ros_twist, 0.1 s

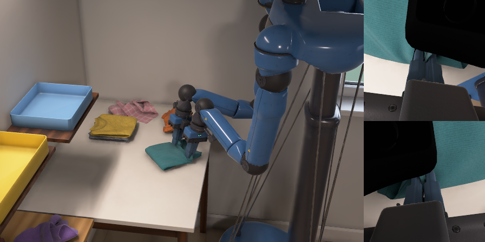R 445 -112 32, 18 16 -97, 76 60 24, 7. L 376 -25 32, 24 8 -97, -76 -60 -24, 5. Base. Camera 147 1706 1232, 13 -85 -51, -99 -15 0

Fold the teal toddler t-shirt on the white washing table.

right_twist: {linear: {x: 0.015, y: 0.078, z: 0.002}, angular: {x: 0.00, y: 0.00, z: 0.00}}
right_gripper: {position: 0.007}
left_twist: {linear: {x: 0.007, y: 0.069, z: -0.001}, angular: {x: 0.00, y: 0.00, z: 0.00}}
left_gripper: {position: 0.007}
cmd_vel: {linear: {x: -0.012, y: -0.068}, angular: {z: 0.01}}
